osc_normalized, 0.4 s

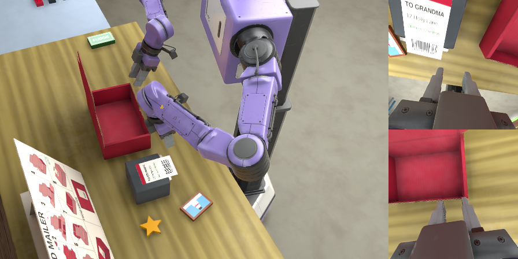R 374 -48 905, 41 9 -91, 23 -97 0, 34. L 317 226 907, -21 -5 -98, 23 -97 0, 40. Base. Camera 502 1077 2044, -19 -60 -78, -97 22 7

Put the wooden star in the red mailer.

[-0.002, 0.001, 0.001, 0.000, 0.000, 0.000, 0.28, -0.002, 0.009, -0.004, 0.000, 0.005, 0.014, 0.15, -0.513, -0.032, 0.203]
